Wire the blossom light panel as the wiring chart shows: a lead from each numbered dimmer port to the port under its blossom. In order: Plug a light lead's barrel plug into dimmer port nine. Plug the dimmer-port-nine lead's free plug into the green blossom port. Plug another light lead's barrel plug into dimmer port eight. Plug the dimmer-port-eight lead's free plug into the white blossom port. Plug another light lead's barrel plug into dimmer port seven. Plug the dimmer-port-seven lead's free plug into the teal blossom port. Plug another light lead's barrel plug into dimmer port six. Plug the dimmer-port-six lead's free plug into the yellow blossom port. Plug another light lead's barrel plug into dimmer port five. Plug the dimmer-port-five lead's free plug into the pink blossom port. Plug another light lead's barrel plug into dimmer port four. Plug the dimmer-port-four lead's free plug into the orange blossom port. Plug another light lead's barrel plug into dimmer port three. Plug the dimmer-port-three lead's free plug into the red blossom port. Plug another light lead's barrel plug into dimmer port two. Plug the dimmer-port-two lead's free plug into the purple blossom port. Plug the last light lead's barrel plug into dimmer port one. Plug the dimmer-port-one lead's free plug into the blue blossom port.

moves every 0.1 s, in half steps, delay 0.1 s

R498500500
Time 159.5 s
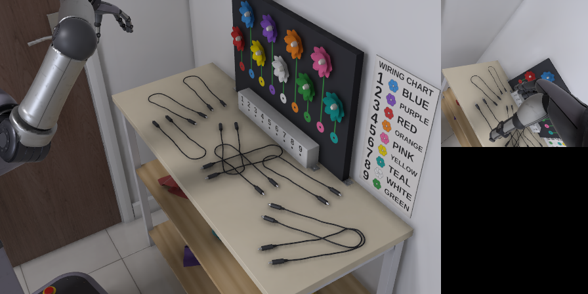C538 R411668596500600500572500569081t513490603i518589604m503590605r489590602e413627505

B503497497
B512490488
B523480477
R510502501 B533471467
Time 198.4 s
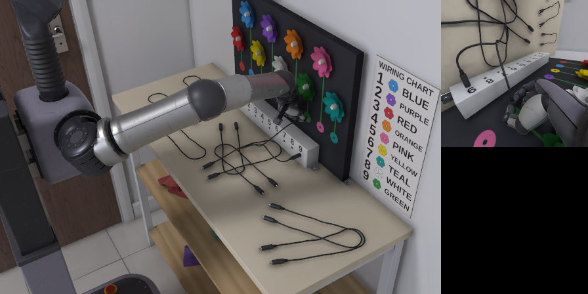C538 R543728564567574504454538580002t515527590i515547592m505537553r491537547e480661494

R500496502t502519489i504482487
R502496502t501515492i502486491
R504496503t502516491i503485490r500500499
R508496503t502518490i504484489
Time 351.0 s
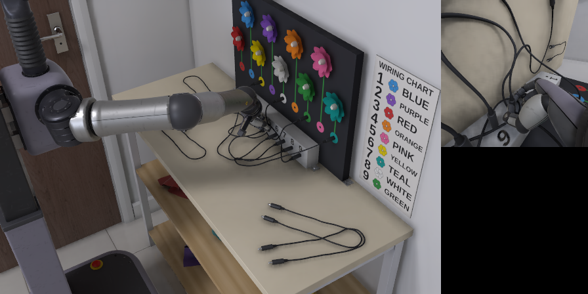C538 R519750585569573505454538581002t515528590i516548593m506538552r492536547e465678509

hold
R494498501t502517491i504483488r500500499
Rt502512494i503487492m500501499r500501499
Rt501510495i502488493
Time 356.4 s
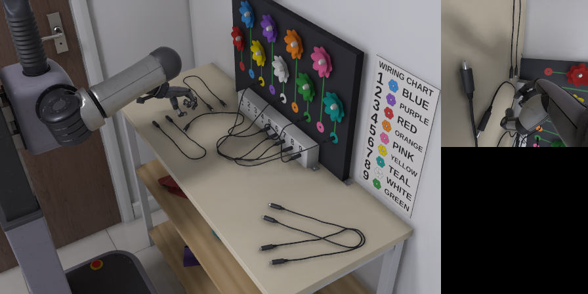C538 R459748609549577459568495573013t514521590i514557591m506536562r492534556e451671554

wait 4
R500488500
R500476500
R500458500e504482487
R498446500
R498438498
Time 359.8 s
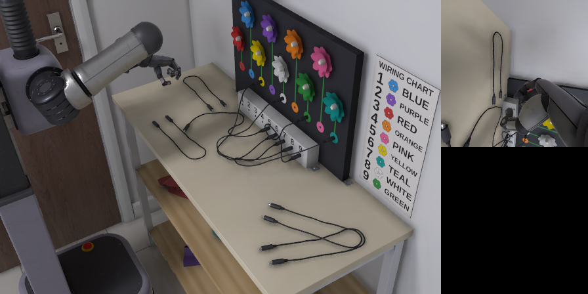C538 R446732633549577460568495573013t514521590i514557591m506536562r492534556e438662573

R502500488500514500500
R507502479500524500500
R510504470500532500500
R515506460500544500500
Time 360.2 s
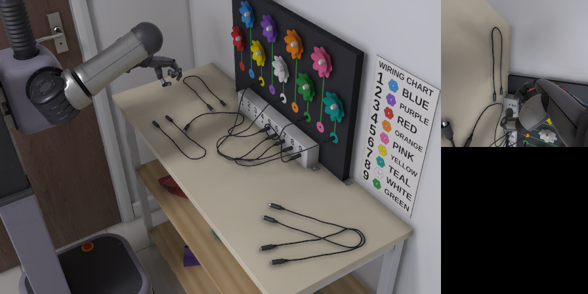C538 R447732630545577455575495566013t514521590i514557591m506536562r492534556e438663573

R517506449500554500500
R521508443500562500500e491492509
R522508437500568500500e480474515
R524508434498572498500e472464518
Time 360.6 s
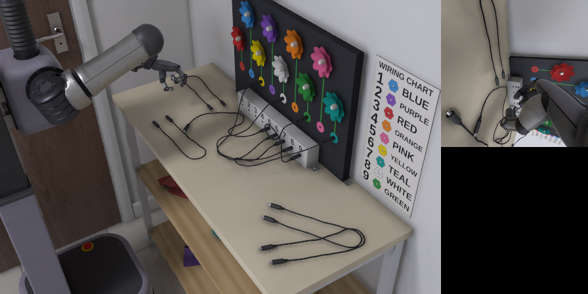C538 R450734621528578444592495539013t514521590i514557591m506536562r492534556e437662574

R523506432500574500500e481474511
R523508432500574500500e487482506
R524510434500572500500e494490501
R521520443500562500500e497500504
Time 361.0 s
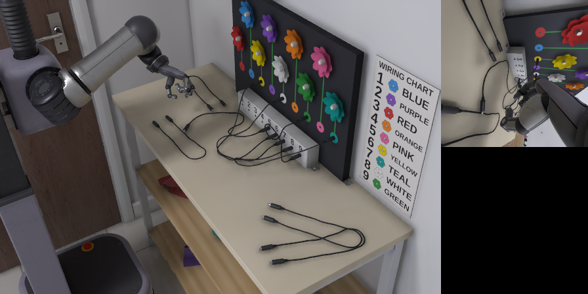C538 R454736609501578437600495496013t514521590i514557591m506536562r492534556e435658576

R516530455500550500500
R510544470500532500500
R506552483500518498500
R501548492500508498500
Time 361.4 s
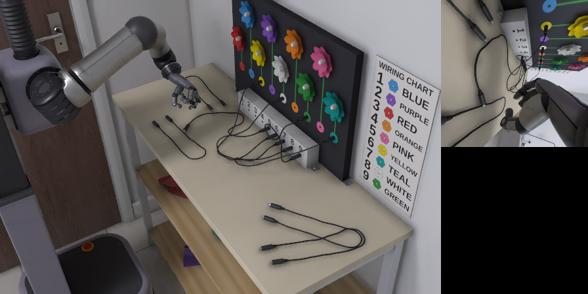C538 R456742601483578439595495468013t514521590i514557591m506536562r492534556e436661576

R498538498
R498522500500500500500
hold
hold
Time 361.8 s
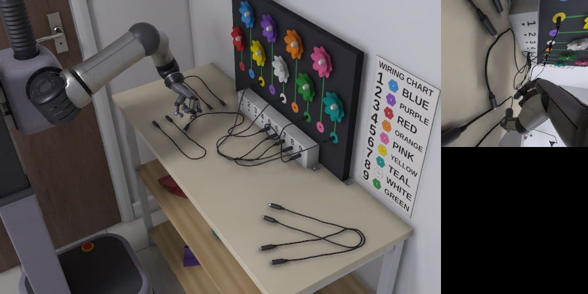C538 R456748601482578440594495466013t514521590i514557591m506536562r492534556e436665578

hold
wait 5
R496514501
R496528499
R496540499
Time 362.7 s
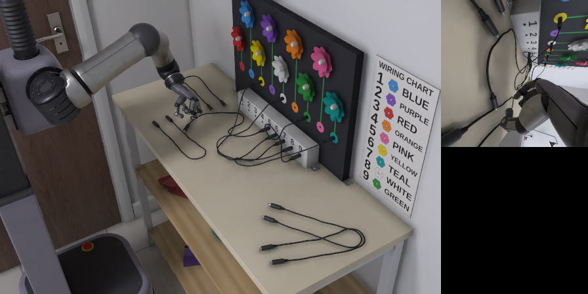C538 R456749601482578440594495466013t514521590i514557591m506536562r492534556e436666579

R498538500e505534507
R498534500
R498526500
R498518500500500500500
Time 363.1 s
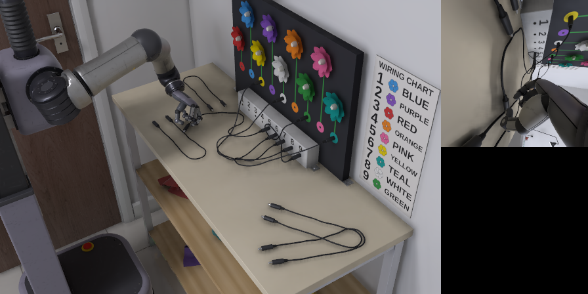C538 R456756601482578439594495466013t514521590i514557591m506536562r492534556e436671580

R498512500
hold
hold
Rt501500501
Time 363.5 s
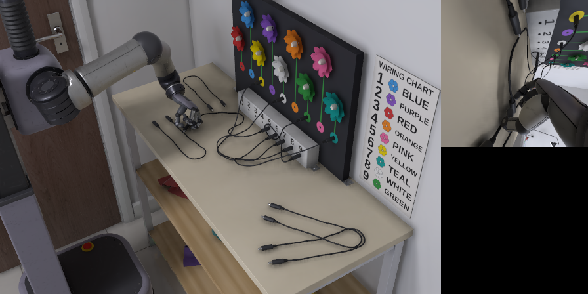C538 R456758601482578439594495466012t513522590i514557591m506536562r492534556e436672580

hold
hold
hold
Rt502499502
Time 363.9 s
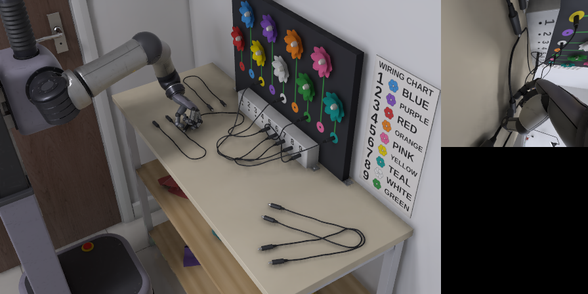C538 R456758601482578439594495466012t513522590i514557591m506536562r492534556e436672580

Rt502504501i501495500
Rt501504501
Ri500495500
Rt501503500i500495500
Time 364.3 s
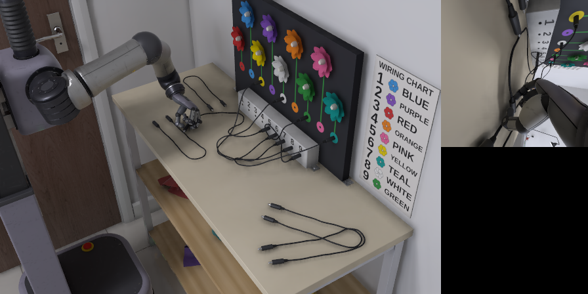C538 R455758601482578440594495466007t513525590i515553592m506536562r492534556e436672580

Ri500495500
Rt501502500i500495500
Rt501502500i501495500
Rt501500499i500499499
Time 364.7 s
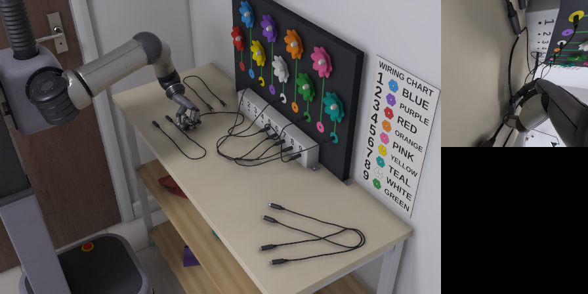C538 R456758601482578439594495466003t514527590i515549592m506536562r492534556e436672580

Rt501504498i501495497m500500498r500500498
Rt502508496i502492495m500500497
Rt502508496i502491495r500500497
Rt502510496i502490495m500500497
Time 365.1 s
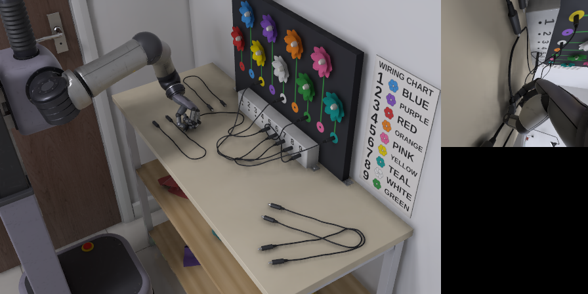C538 R456758601482578439594495466002t514528589i516548591m506536560r492534554e436672580

Ri501490496m500500497r500500498
Rr500500498
R496500501m500500497r500500498
R498492498
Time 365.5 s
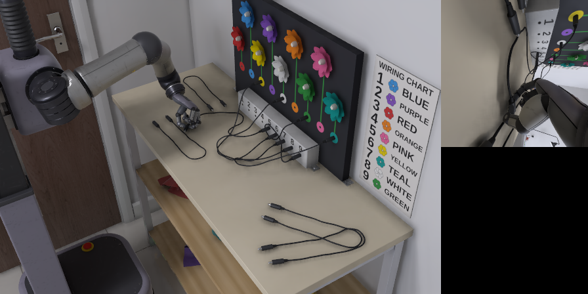C538 R456758601482578439594494466002t514527590i516548591m506536557r492534551e436672580

R498476498m500500497r500500498
R498454500t502508496i502492495
R500438500500496500500t501505497i501495497m500501498r500501498
R502430500500486502500t500504498i500496498r500501498
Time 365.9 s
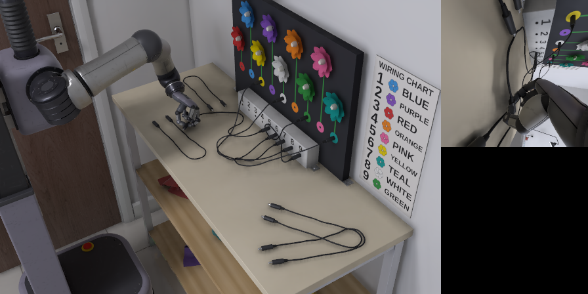C538 R456753601482578439594495466002t515527590i516547592m506536554r492534549e436667579

R506436499501470506500m500501499e500440470
R512450498501448510500t501504498r500501499e503442461
R516462498502432512500e504444455
R518470500500422514500t501505498e504444451
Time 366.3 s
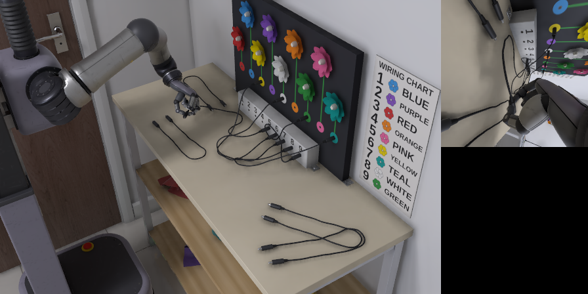C538 R458743600492578437599499486003t514527590i515547592m506538553r492536547e436657573

R518472500498418514500t501506497i501495497e505446445
R518474500496418515500t500507497i501494496e504450441
R518474498496418513500t501508497i502493496e505454433
R516474498494418513500t501509496i502492495e505458429
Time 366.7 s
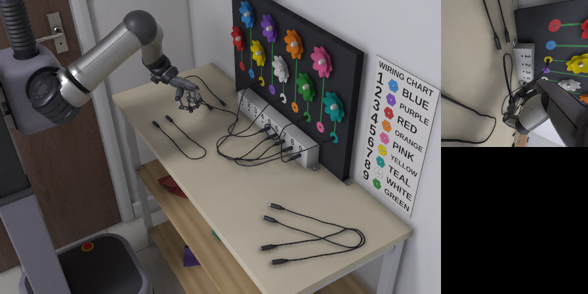C538 R462738600516577438594508535003t514527590i515547591m506538553r492536547e437648563

R516474498492418513500t501510496i501491495e504462423
R516474498491418511500e504468421
R518474498489418510500t501511495i502490494e501472417
R518474498489418508500e501478417
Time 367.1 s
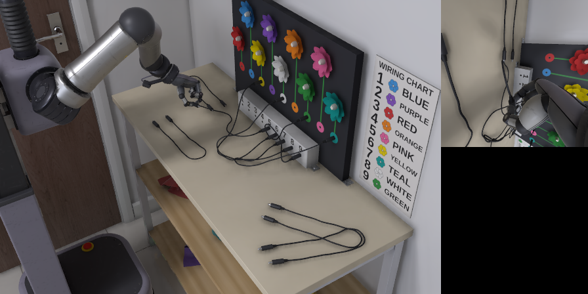C538 R466734600539576449565516574003t514527590i515547592m506538553r492536547e437642550

R516474498487418508500
R516474498487418506500
R516474498486418504500
R516474498486418502500
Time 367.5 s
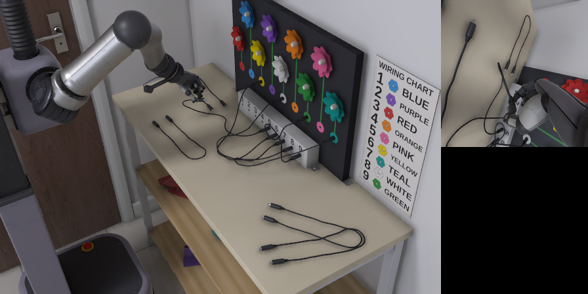C538 R470730600557575467521525595002t514528590i516547592m506538553r492536547e436639537

R516476498486420500500
R514478498486426498500
R512482500490436497500
R510482503492448497500
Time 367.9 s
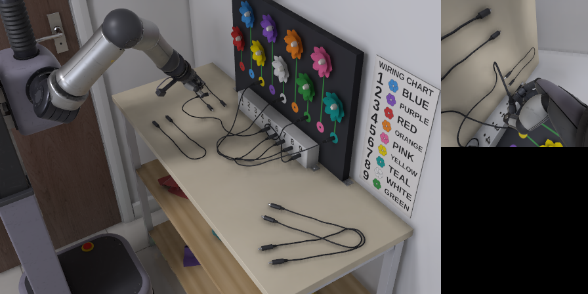C538 R473726600567573491476533591002t514528590i516547592m506538553r492536547e429631536

R510482503496460497500t502508497i501492496
R506484501496472497500t502505498i501495497
R502492500498482498500
hold
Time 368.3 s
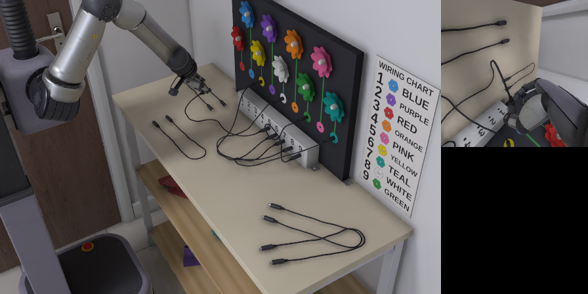C538 R474723601569572504456537582002t514528590i516548592m506538553r492536547e419625551

Rt501505498i500495498
hold
hold
hold
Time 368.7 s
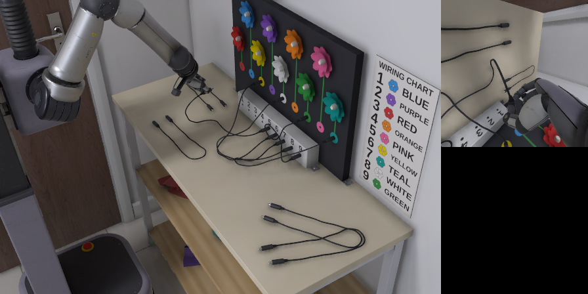C538 R475723601569572506454537581002t514528590i516548592m506538553r492536547e419625551

B500499500
B500492500
B500480500
B501466501
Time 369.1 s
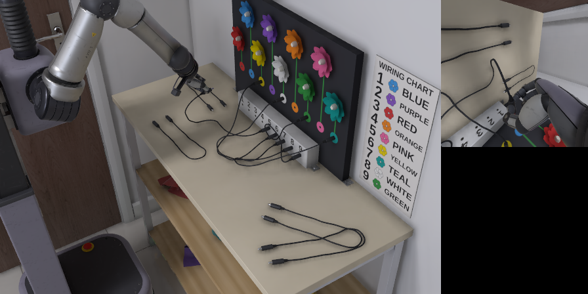C538 R475723600569572506454538581002t514528590i515547592m506538553r492536547e421625548

B501453501
B501444500
B501439500
B501439501
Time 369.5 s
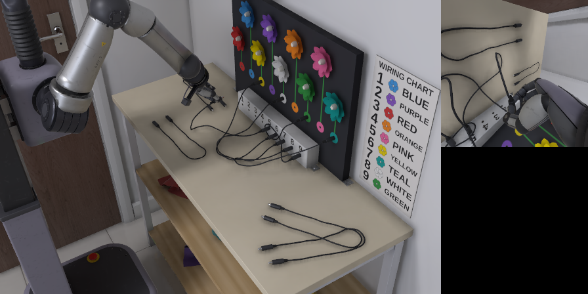C538 R486723582569572506454537581002t515528590i515547592m506538553r492536547e432625529

B501442501
R498498502 B500449501
B500460500
B500473500
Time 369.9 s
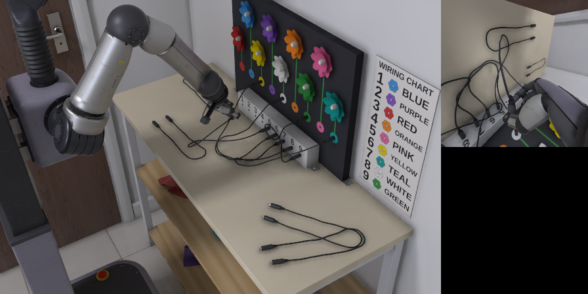C538 R498723561569572506454537581002t515528590i515547592m506538553r492536547e443625510

B501487500
hold
hold
hold
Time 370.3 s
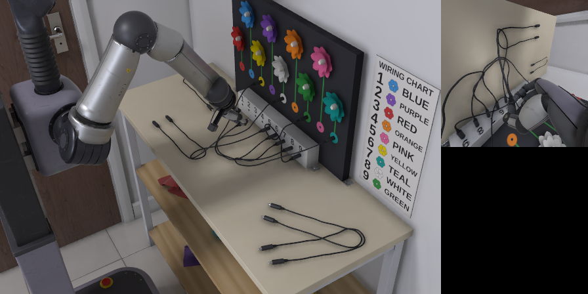C538 R501723558569572506454537581002t515528590i515547592m506538553r492536547e445625508

hold
hold
hold
hold
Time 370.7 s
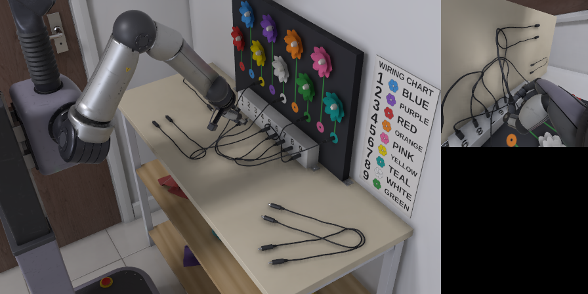C538 R501723557569572506454537581002t515528590i515547592m506538553r492536547e445625507

R505498491
R513498478
R525498458
R535500443
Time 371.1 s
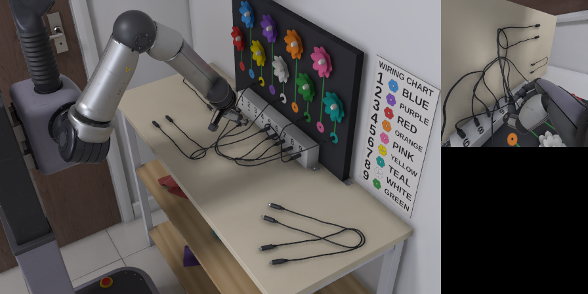C538 R502723555569572506454537581002t515528590i515547592m506538553r492536547e446625506

R548500425
R559502413
R574516419e539524475
R583532439e556540484
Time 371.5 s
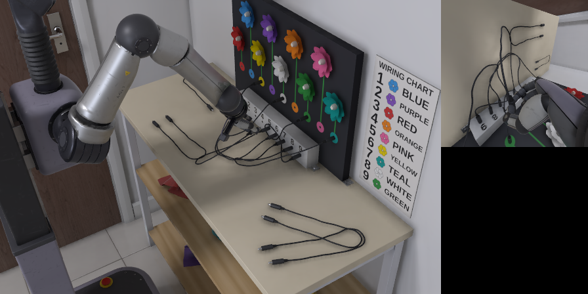C538 R511723542569572506454537581003t515527590i515547592m506538553r492536547e449627502

R589546474e566556507
R587548504e562564528
R578538526t500505498i501494496e552562540
R565524534t500506498i502493496e538554539
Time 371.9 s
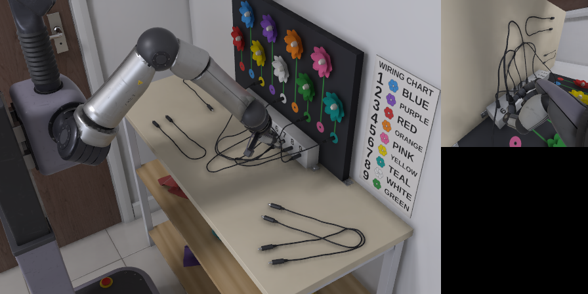C538 R527731538569572506454537581003t515527590i515547592m506538553r492536547e460637505

R548510528t500508497i502492495
R533504522i502491494
R518500512t500505498i500494497
Ri499495497
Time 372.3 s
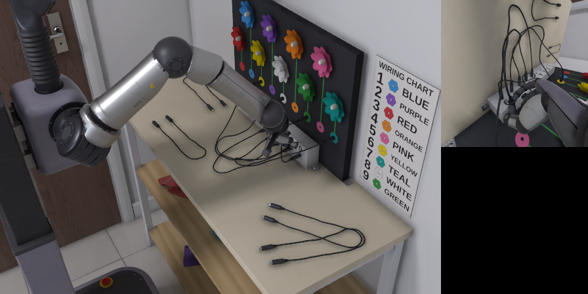C538 R535734542569572506454537581002t513528590i518547592m506538553r492536547e464643510

Rt501504498
hold
Rt502505498
R500496502
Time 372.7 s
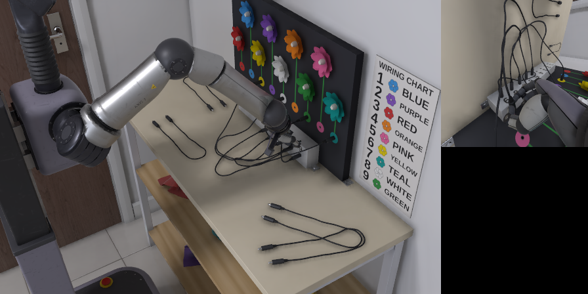C538 R536734543569572506454537581003t513527590i516547592m506538553r492536547e464643510

R507492507498500502500
R520486513496502503500
R533478522495504505500
R544472528495504507500
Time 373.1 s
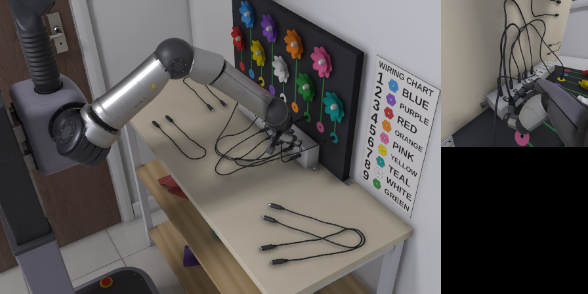C538 R538732544568573505454538581003t514527590i516547592m506538553r492536547e464645514

R544472530497504506500
R540476527497502506500
R529484520
R520490513
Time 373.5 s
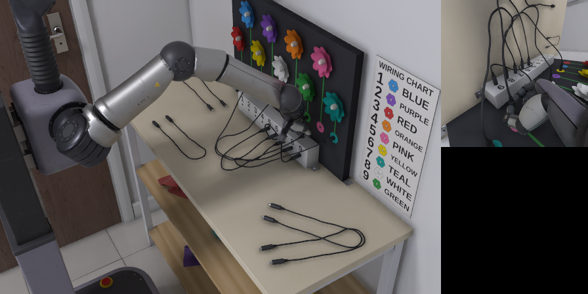C538 R546728548565576502454538580003t514527590i516547592m506538553r492536547e465652519

R513496510
R509496507
R507498505
R507498505
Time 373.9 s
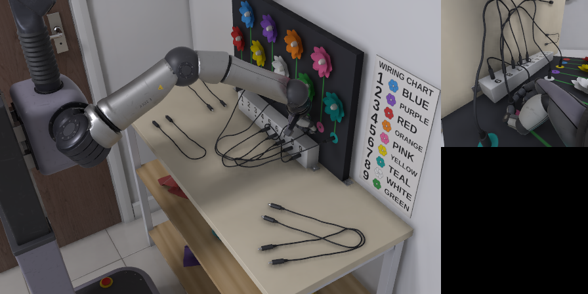C538 R549728550565576502454538580003t514527590i516547592m506538553r492536547e467655520

R504498503
R504496503
R503498504
R501496506
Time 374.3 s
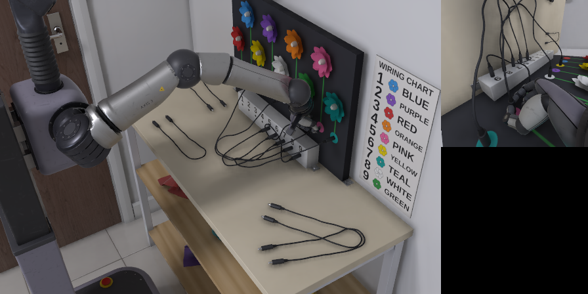C538 R550728551565576502454537580003t514527590i516547592m506538553r492536547e467656520

Ri501494497
Ri501495497
Rt500505498
hold
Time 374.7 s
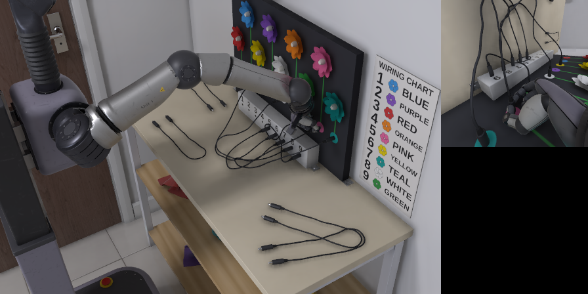C538 R550728551565576502454538580003t515527590i516547592m506538553r492536547e467656520

hold
Rt500508497i501492496m500500501
Rt500510496i501491495
R500496502t501512494i502489493
